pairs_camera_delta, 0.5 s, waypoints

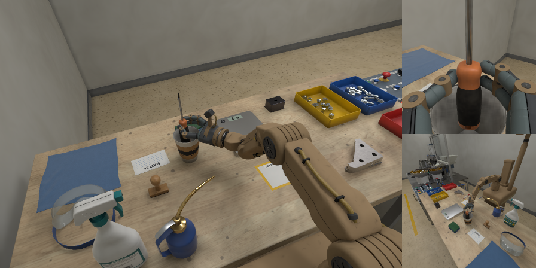R -56 -31 792, -84 -30 45, 54 -61 58, 20, tips 0 -17 122, 10 18 123, -10 17 123. Camera 642, -7 -75 -66

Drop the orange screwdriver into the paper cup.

position x=+1 y=+12 z=+11 rotation rx=-0.8 ry=+0.3 rz=-0.2 grip=-15 thumb thumb_x=+0 thumb_y=+15 thumb_z=-6 index index_x=+0 index_y=-13 index_z=-4 middle middle_x=+0 middle_y=-13 middle_z=-4
